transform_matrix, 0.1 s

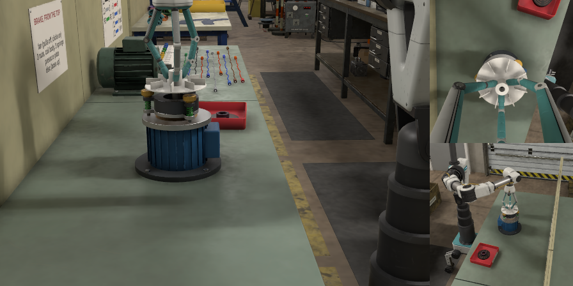R 502 -169 214, 0 0 -100, -94 34 0, 22, tips 0 -16 198, 16 9 199, -15 9 198. Base. Camera 429 1027 466, -1 -95 -32, -100 1 -1
matrix: -0.340 -0.940 0.002 0.502 -0.940 0.340 -0.002 -0.169 0.002 -0.003 -1.000 0.214; gripper: 0.022; thumb: 0.000 -0.016 0.198; index: 0.016 0.009 0.199; middle: -0.015 0.009 0.198
base: 0.000 0.000 0.000

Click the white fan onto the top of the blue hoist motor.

matrix: -0.340 -0.941 0.001 0.501 -0.941 0.340 -0.004 -0.169 0.003 -0.002 -1.000 0.217; gripper: 0.051; thumb: 0.000 0.021 0.181; index: -0.032 -0.018 0.171; middle: 0.032 -0.018 0.171
